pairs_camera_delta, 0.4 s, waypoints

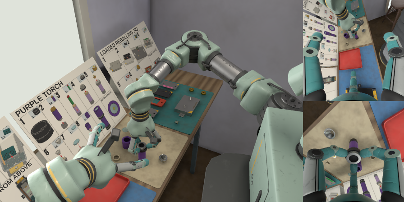R -35 168 959, 1 79 61, -100 0 2, 32, tips 0 -24 132, 20 13 131, -21 13 131. L -96 140 661, 25 1 97, 96 11 -25, 142, tips 0 82 147, 71 -41 147, -71 -41 147. Camera 794, -1 -79 -61

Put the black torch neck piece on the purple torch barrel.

R: position x=+0 y=+4 z=+4 rotation rx=+0.8 ry=+49.7 rz=+37.9 grip=-15 thumb thumb_x=+0 thumb_y=+12 thumb_z=-5 index index_x=-15 index_y=-11 index_z=-11 middle middle_x=+18 middle_y=-7 middle_z=-10 | L: position x=+0 y=+0 z=+1 rotation rx=-0.1 ry=+0.0 rz=-0.1
